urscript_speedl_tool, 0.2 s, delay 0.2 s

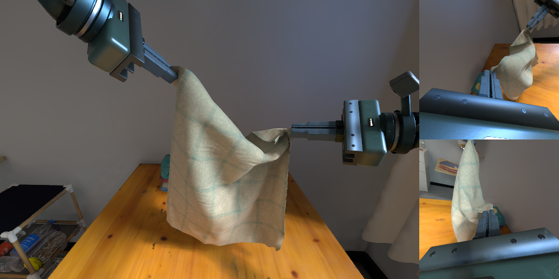R 179 116 334, -85 16 51, 34 -58 74, 2. L -74 7 337, 54 53 66, 22 67 -71, 2. Base. Head 0 22. Camera 1245, 0 38 93, 100 0 0

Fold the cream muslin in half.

speedl(in_tool([-0.076, -0.054, 0.042, 0.14, 0.16, 0.64]), a=5) # right
rq_move(248) # right
speedl(in_tool([0.048, -0.043, -0.034, 0.02, -0.17, 0.10]), a=5) # left
rq_move(248) # left
set_base([0.000, 0.000, 0.00])
set_head([0.00, 0.00])
